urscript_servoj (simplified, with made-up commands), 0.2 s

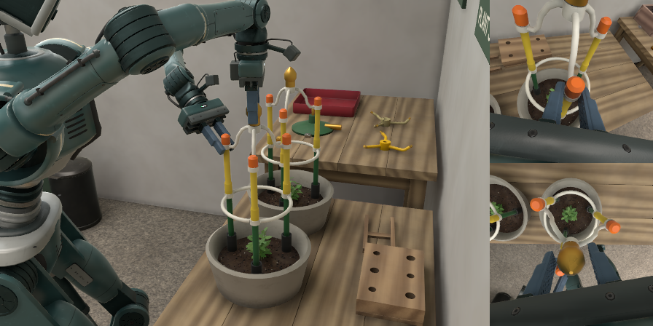R joints 124 16 -113 75 -56 88 64, 503 -71 440, 0 -1 -100, -21 -98 1, 47. L joints 100 40 -103 125 -128 37 52, 442 -16 347, 46 -66 -59, -82 -57 0, 21. Torso joints 410. Base. Camera 375 -1035 776, 10 90 -42, 99 -12 -4
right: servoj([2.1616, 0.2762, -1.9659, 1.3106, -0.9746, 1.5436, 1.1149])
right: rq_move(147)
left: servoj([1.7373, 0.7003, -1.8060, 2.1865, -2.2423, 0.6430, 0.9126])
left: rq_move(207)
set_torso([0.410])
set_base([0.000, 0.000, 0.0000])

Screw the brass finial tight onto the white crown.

right: servoj([2.1103, 0.2936, -1.8834, 1.3070, -1.0385, 1.5900, 0.6431])
left: rq_move(255)
set_base([0.000, 0.000, 0.0002])
